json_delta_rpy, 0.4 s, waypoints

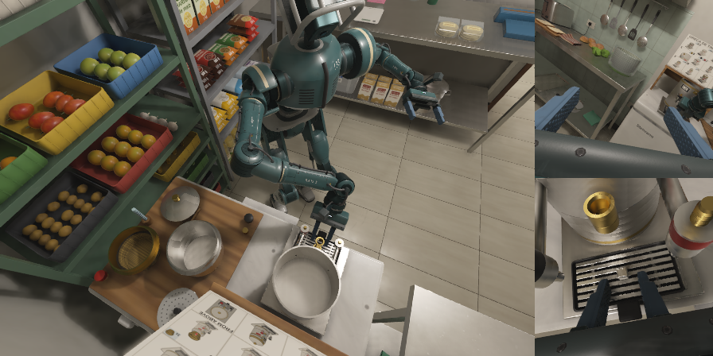R 555 -269 61, 37 -52 -77, -81 -59 1, 36. L 404 286 207, 86 -51 -7, -48 -84 25, 110. Base. Camera 716 -508 863, -49 21 -84, 48 88 -6

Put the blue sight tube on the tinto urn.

{"right": {"position": {"x": -67.7, "y": -11.8, "z": 43.3}, "rotation": {"roll": -0.3, "pitch": 0.1, "yaw": -2.6}}, "left": {"position": {"x": -0.1, "y": 0.1, "z": 0.0}}, "base": {"forward": 0.0, "left": -0.1, "turn_left": 0.0}}
